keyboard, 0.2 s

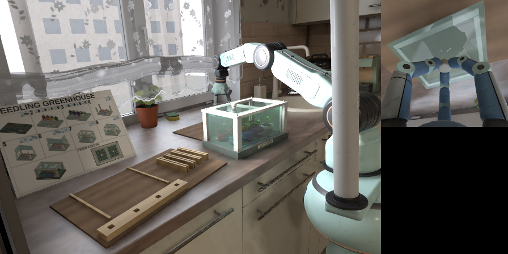R 140 317 1372, -5 100 8, -99 -5 10, 15, tips 0 -15 144, 13 8 144, -13 8 144. Base. Camera 397, -2 28 96, 100 7 0

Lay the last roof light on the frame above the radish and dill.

> d8 r42 s18 q6 x1
